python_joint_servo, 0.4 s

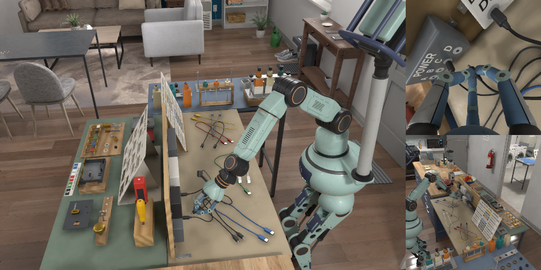R joints -27 42 92 96 -14 87, 635 269 930, 63 8 -77, -73 -26 -63, 5, tips 0 -6 145, 12 5 147, -12 4 147. Torso joints 293. Base. Camera 706 1237 1965, -9 -82 -57, -99 12 -2
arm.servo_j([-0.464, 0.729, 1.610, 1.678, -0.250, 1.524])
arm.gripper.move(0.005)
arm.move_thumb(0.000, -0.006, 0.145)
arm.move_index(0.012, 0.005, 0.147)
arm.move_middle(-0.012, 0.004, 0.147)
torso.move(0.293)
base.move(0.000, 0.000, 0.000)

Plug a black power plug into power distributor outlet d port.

arm.servo_j([-0.533, 0.762, 1.588, 1.479, -0.471, 2.031])
arm.gripper.move(0.000)
arm.move_thumb(0.000, 0.001, 0.142)
arm.move_index(-0.001, 0.000, 0.140)
arm.move_middle(0.002, -0.001, 0.139)
